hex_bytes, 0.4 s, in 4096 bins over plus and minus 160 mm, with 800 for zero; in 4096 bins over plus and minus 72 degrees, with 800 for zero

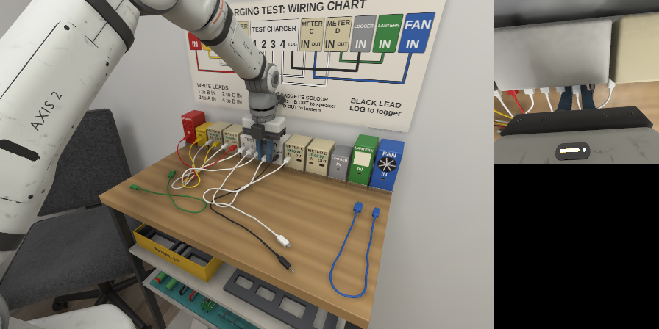R 35 354 655, 2 100 4, 86 0 -50, 16. Base. Camera 398, -2 50 87, 100 5 0

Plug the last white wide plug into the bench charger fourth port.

7827FD8018007EA802FFF800800800
